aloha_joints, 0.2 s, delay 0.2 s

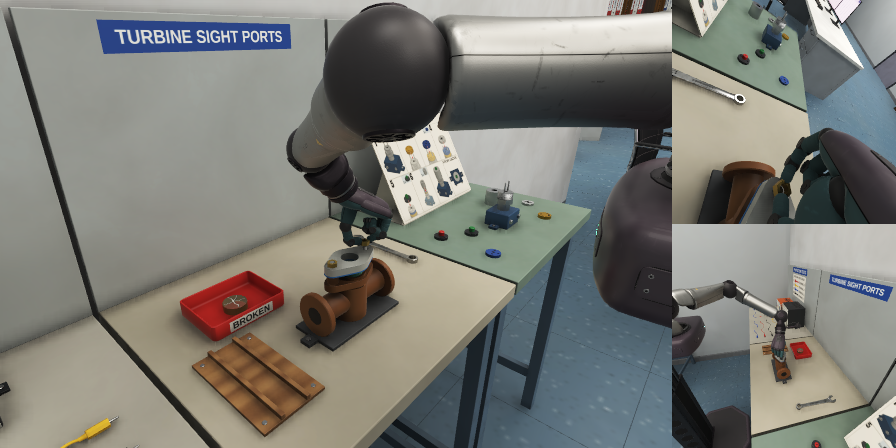R joints -45 90 -68 82 -134 -66 -84, 536 -50 141, 0 0 -100, -43 -90 0, 5, tips 18 32 107, 20 60 109, 7 45 63, -10 42 56, -22 41 51. Torso joints 922. Base. Camera 121 543 505, 58 -71 -40, -78 -63 -1
[-0.789, 1.562, -1.182, 1.434, -2.337, -1.156, -1.474, 0.05, 0.018, 0.032, 0.107, 0.020, 0.060, 0.109, 0.007, 0.045, 0.063, -0.010, 0.042, 0.056, -0.022, 0.041, 0.051, 0.922, 0.000, 0.000, 0.000]

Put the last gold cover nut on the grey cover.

[-0.789, 1.567, -1.179, 1.435, -2.333, -1.150, -1.474, 0.00, 0.020, 0.042, 0.101, 0.021, 0.048, 0.102, 0.007, 0.045, 0.062, -0.010, 0.043, 0.056, -0.021, 0.041, 0.051, 0.921, 0.000, 0.000, 0.000]
